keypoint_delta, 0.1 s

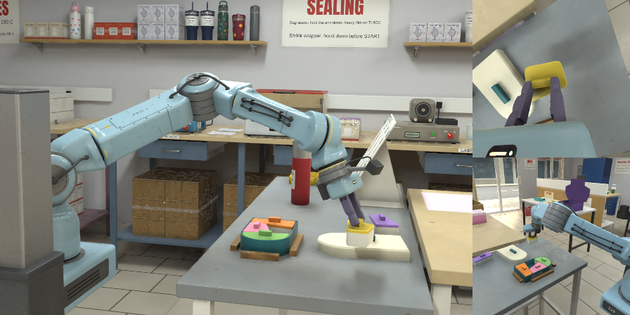R 250 298 1183, 40 89 -21, -48 1 -88, 29. Camera 410, 0 15 99, 100 -2 0

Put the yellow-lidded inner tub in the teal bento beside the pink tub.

R465490536486501482516500531
